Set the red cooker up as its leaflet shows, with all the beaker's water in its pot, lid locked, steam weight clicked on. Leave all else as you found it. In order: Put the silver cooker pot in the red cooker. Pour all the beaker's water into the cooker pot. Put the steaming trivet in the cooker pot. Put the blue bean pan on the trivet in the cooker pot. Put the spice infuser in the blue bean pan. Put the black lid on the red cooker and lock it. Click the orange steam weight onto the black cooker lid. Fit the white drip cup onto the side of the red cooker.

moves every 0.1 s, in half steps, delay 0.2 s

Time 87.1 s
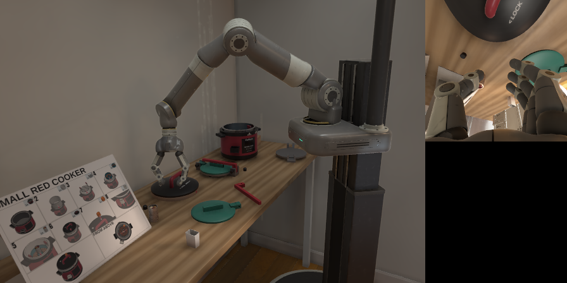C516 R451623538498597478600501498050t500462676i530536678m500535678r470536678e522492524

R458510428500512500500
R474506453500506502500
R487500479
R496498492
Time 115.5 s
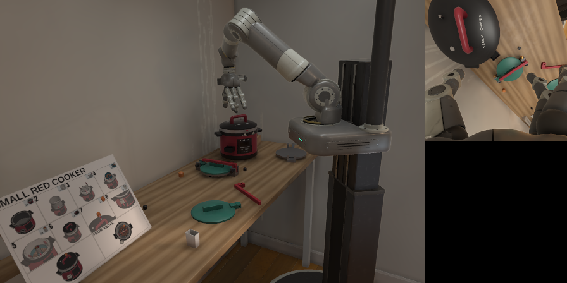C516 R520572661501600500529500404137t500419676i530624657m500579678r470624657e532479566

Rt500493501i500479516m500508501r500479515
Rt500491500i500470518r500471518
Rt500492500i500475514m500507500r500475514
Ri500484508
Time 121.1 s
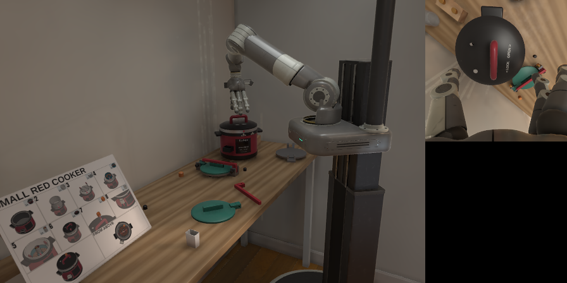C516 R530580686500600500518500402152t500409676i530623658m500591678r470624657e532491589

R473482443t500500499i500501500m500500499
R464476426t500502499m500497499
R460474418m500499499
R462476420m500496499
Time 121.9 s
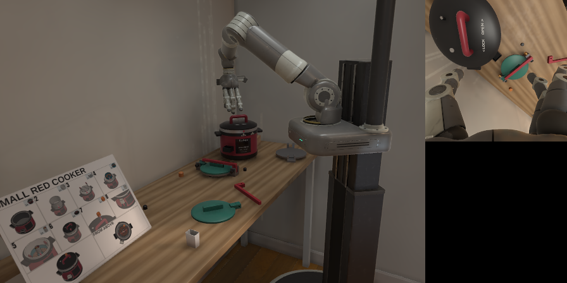C516 R519573662500600501518501402139t500417676i530623659m500579678r470624657e529482566

Rt500495498i500503497m500513497
Ri500505496
R500498500i500503497
Ri500503497
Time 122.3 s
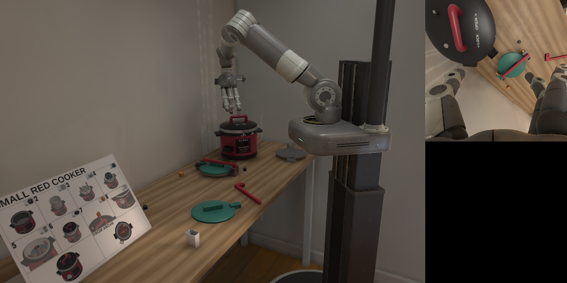C516 R517572659500600501518501402132t500420677i530621660m500575679r470624657e529481563

R500500500i500504496
hold
Ri500505496
Ri500505496
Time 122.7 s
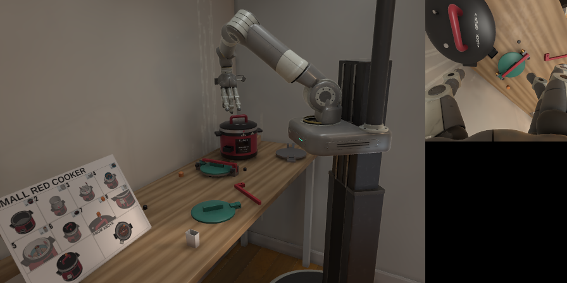C516 R517572659500600500518500402136t500419676i530620661m500579678r470624657e529481563

R496504496t500506500m500494500
R481514487500496500500t500512500m500488500
R463528476500490500500i500501499m500488500
R446546465500484500500t500508500m500488500
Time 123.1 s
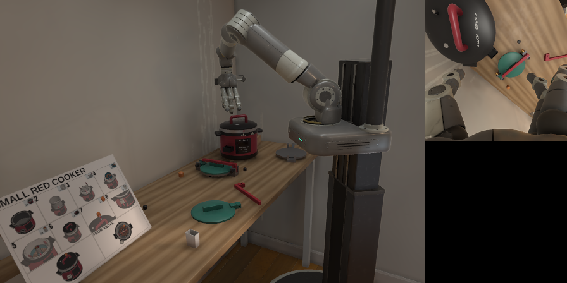C516 R516573658500600500518500402134t500420676i530624658m500578678r470624657e529481563

R436562457500482500500t500505500m500488500
R429572452500482500500t500505500m500488500
R427574452500482500500t500506500m500488500
R427574452500482500500t500508499m500488500
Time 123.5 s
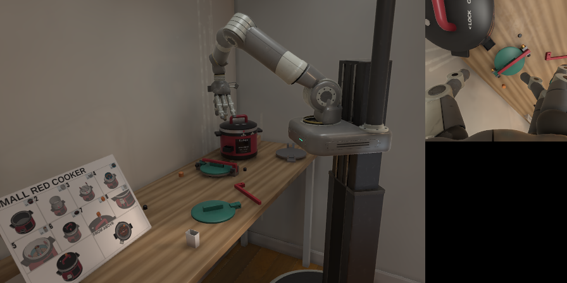C516 R505582651500600500528500404108t500431676i530623659m500562678r470624657e525485559

R427576452500482502500t500509500m500488500
R425576454500482502500t500509500m500488500
R425574454502484502500t500509500m500488500
R426576456502486500500t500509500m500488500
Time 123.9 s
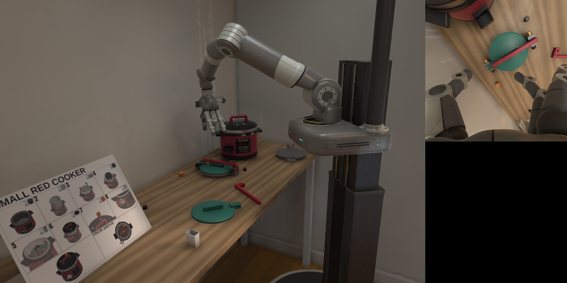C516 R489599640500600500541500409087t500438676i530623659m500548678r470624657e518494553

R426576456500488500500t500509500m500495500
R424576456500490502500t500511500m500495500
R426572460500492502500t500512500m500496500
R430568464500492502500t500512500
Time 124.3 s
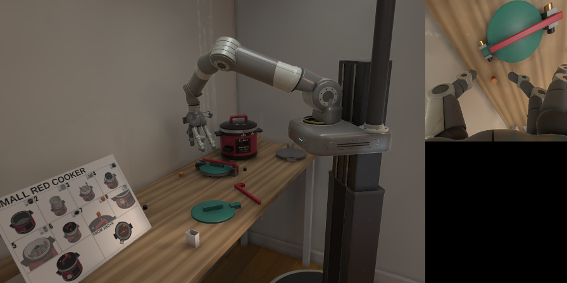C516 R472616630501600500551500414064t500448676i530623659m500535678r470624657e511506550

R438560469t500512500m500498500
R455542478500498502500t500505499i500501499m500492498r500499500
R471524487500498502500t500501500i500502498m500499500r500500499
R488510495t500504499i500502498m500496499r500501499
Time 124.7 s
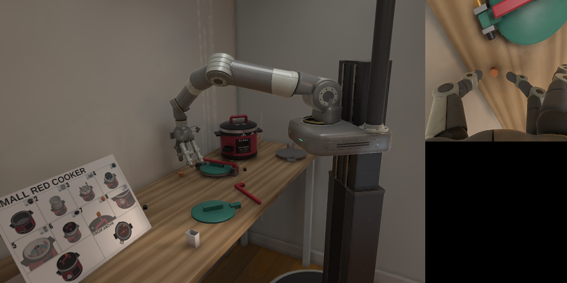C516 R457632622501600500556499417048t500461676i530623659m500532678r470624657e507519548

R496504498t500512497i500499501m500487496r500501500
Rt500503500i500502498m500503501r500505496
R500500500i500503497
hold
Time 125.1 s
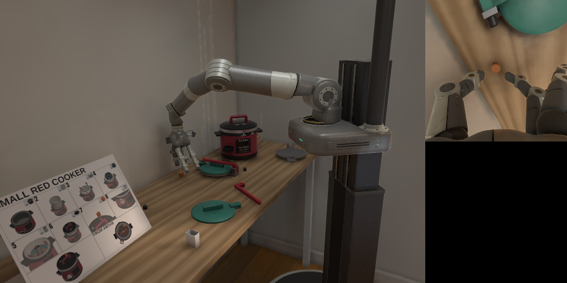C516 R453635620501600500557500418036t500466675i530622659m500525676r470621660e506523548

Ri500504496
hold
hold
R500514500
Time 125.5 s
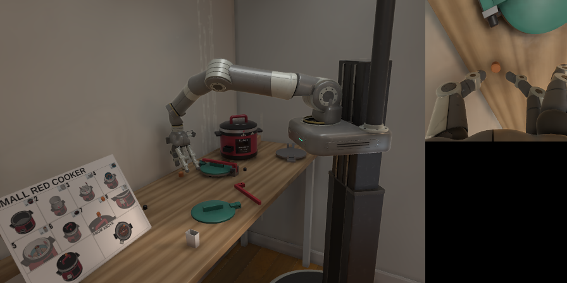C516 R453635620500600500557500418041t500467676i530622660m500531678r470624657e506523548

R500530502
R500538502
R500538502
R500532500
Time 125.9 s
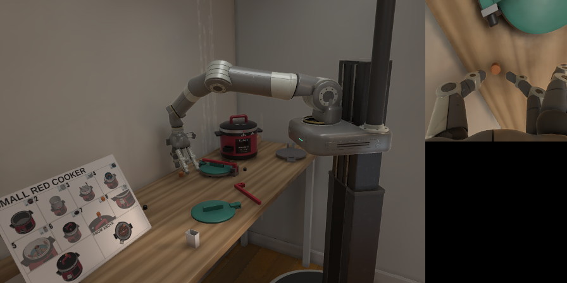C516 R453639620500600500556500417041t500466676i530622659m500531678r470624657e505525549

R500522500
R500510500
hold
hold
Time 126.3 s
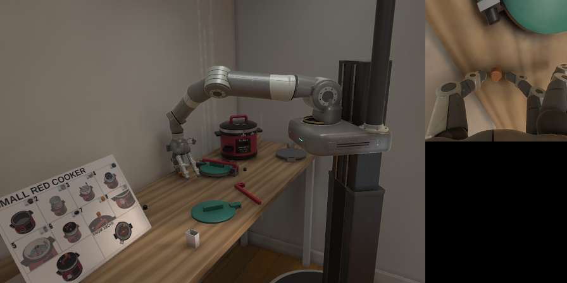C516 R453646620500600500557500418041t500466676i530622659m500531678r470624657e505529550

Rt500508500i500503497m500491500
Rt500512500m500488500
Rt500512500m500488500
Rt500503499i500503497m500495498
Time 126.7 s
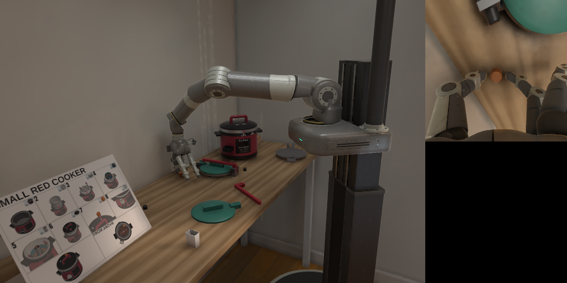C516 R453646620500600500557500418039t500467676i530622660m500530678r470624657e505530550

Rt500511496i500501499m500482493r500497503
Rt500520491i500497502m500467484r500493506
Rt500526488i500494505m500461479r500493506
Rt500526488i500493505r500492506
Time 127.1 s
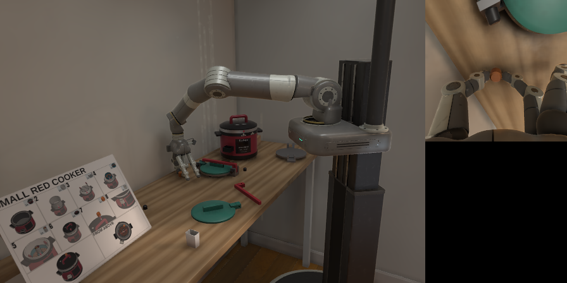C516 R453646620500600500557500418022t500475675i530621661m500521678r470624657e505529550

Rt500527488i500495504m500461479r500492506
Ri500496503r500492506
Rt500526489i500494504r500492505
R500488500i500497502r500492505
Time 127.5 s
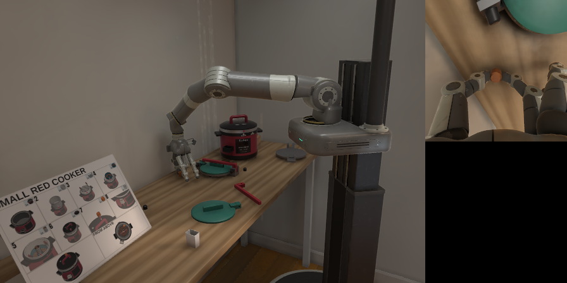C516 R453646620500600500557500418019t500477675i530613667m500519677r470616664e505529550

R500466500r500493504
R508442506i500498501r500493504
R521424515500498500500
R538414528500496500500r500495503
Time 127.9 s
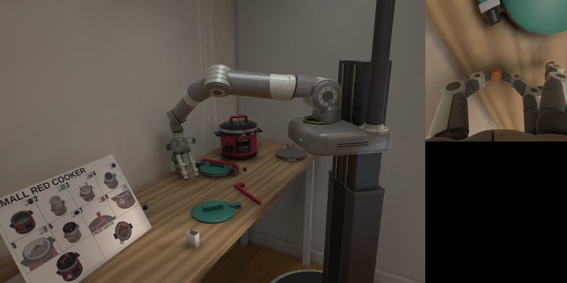C516 R453642620500600500557500418018t500477675i530608670m500519677r470605671e505527550

R552410539500496500500i500497501r500496502
R563412547500494500500
R565414553498490498500i500496502
R567418557498488498500i500494503r500499500
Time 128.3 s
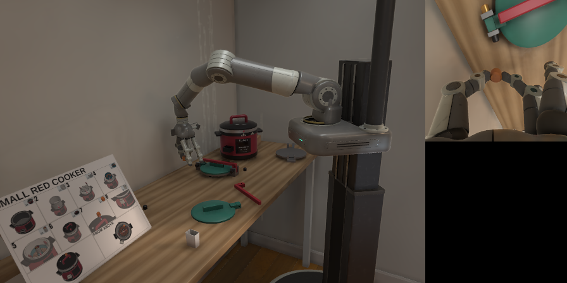C516 R461624626499600501558501419018t500477675i530605672m500519677r470599675e509513550

R569424560500486498500
R571426562500484498500r500498500
R571430564500482500500i500497501r500498501
R574434568500480500500
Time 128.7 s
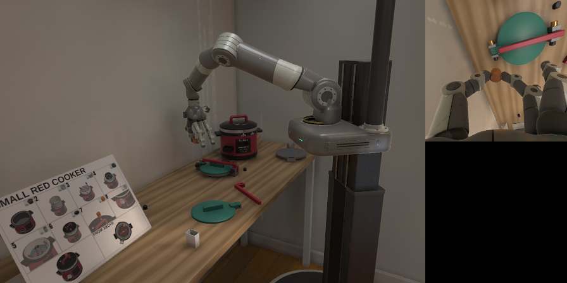C516 R475606638499600500566501425018t500477675i530599675m500519677r470597676e515499556

R576440570500478498500i500497501
R576444572500476498500
R576448576500474500500
R578454578500472500500
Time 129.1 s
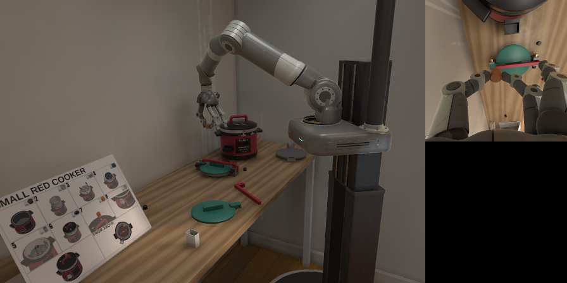C516 R492591653499600500577501436018t500477675i530595676m500519677r470595676e524489566

R580460580500472498500
R578466580500470498500
R579474584500466500500
R581482586500466500500
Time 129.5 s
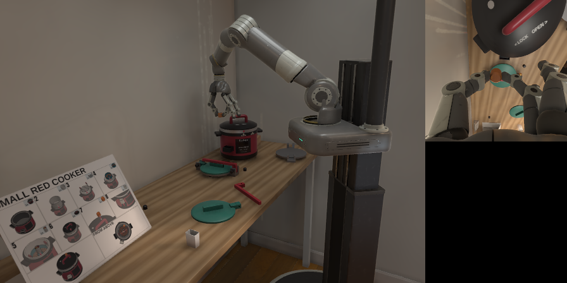C516 R509581671500600500589500454018t500477675i530594676m500519677r470595676e532484579

R583490588500464500500
R577502584500464500500
R572514578502466502500
R559522563502474502500
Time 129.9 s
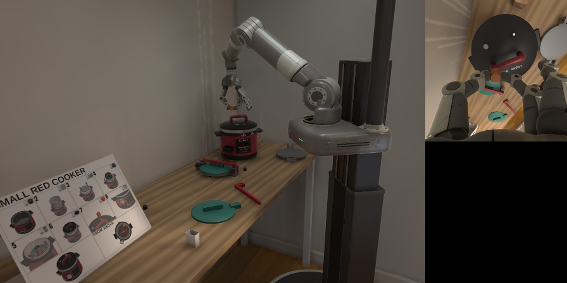C516 R527577690500600499598500479018t500477675i530594676m500519677r470595676e542485595

R540526540502484500500
R519522521502490500500
R504512508
R502502502
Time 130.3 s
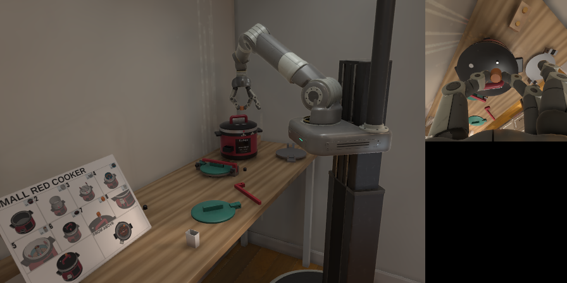C516 R540581704500600499600500499018t500477675i530594676m500519677r470595676e549491608

hold
hold
hold
R500518500500500502500
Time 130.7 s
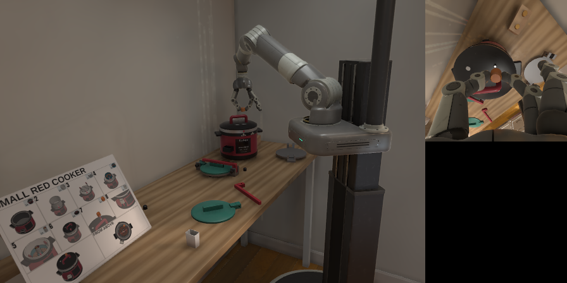C516 R541583705500600500600500501018t500477675i530594676m500519677r470595676e550492609

R500534500500500504500
R500538500500500506500
R500532498
R502522498500500502500
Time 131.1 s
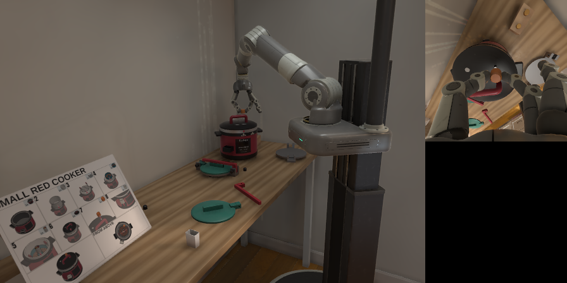C516 R541586705498600500600502501018t500477675i530594676m500519677r470595676e549492610

R500514500500500502500
R500510500
R500510500
hold
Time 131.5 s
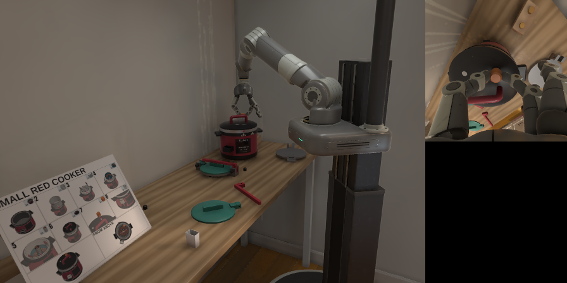C516 R541592705496600500600504501018t500477675i530594676m500519677r470595676e550494611

R500502500
hold
hold
hold
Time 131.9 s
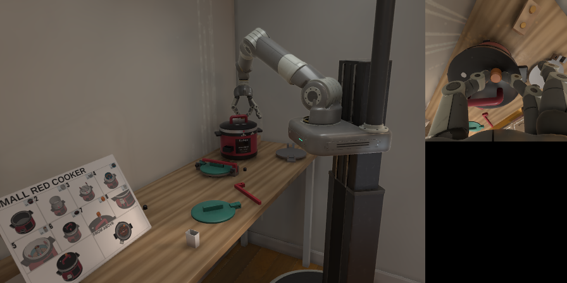C516 R541593705496600500600504501018t500477675i530594676m500519677r470595676e549494611

Rm500462480
R502500500
hold
hold
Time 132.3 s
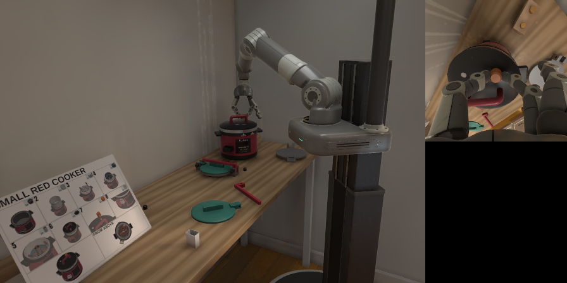C516 R541593705496600500600504501018t500477675i530594676m500519677r470595676e549494611

R502506500
R502512500
R502514502
R502512502
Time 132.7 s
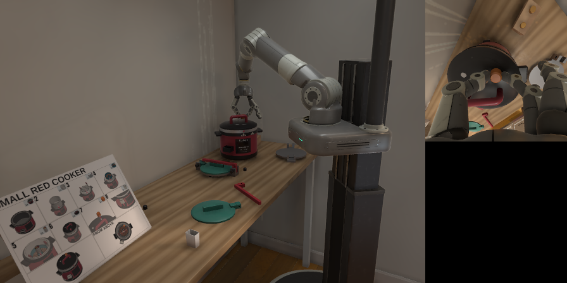C516 R541593705496600500600504501018t500477675i530594676m500519677r470595676e549494611

R502510502
R502510502
hold
hold
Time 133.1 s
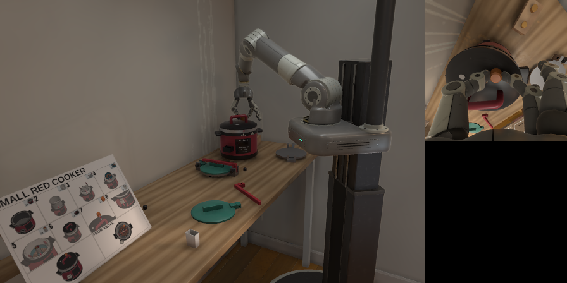C516 R541596705495600500600505501018t500477675i530594676m500519677r470595676e549495612

R502502502
R502498502t500520492m500471487
Rt500507498m500489497
R504498502t500499500m500501500
